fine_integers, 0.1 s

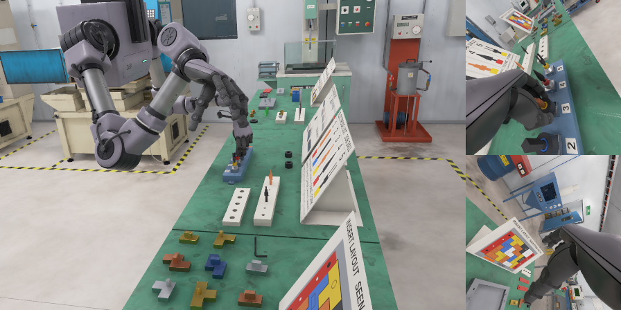R 483 -506 443, 3 -57 -82, 95 -23 19, 96, tips 15 -12 123, 26 105 124, 5 106 125, -16 106 122, -40 102 103. L 372 271 67, 0 1 -100, -38 92 1, 27, tips 16 -27 124, 23 -70 125, 5 -68 125, -12 -40 58, -27 -39 53. Base. Camera 670 -1210 666, -20 90 -38, 98 19 -6
48346,-50571,44337,20835,15486,-4610,9600,1504,-1198,12309,2592,10544,12443,500,10620,12530,-1610,10619,12174,-3972,10202,10318,37168,27130,6745,-6098,30789,96,2719,1556,-2676,12432,2255,-7020,12546,500,-6771,12531,-1150,-4039,5794,-2748,-3910,5289,0,0,0

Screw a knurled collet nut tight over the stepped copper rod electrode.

48266,-50581,44306,20835,15490,-4616,9600,1500,-1194,12310,2592,10539,12445,500,10616,12531,-1610,10615,12175,-3972,10200,10320,37007,27085,6633,-12245,28914,104,2831,1556,-2576,12432,2249,-7042,12528,500,-6788,12498,-1159,-4016,5829,-2750,-3911,5325,3,14,1
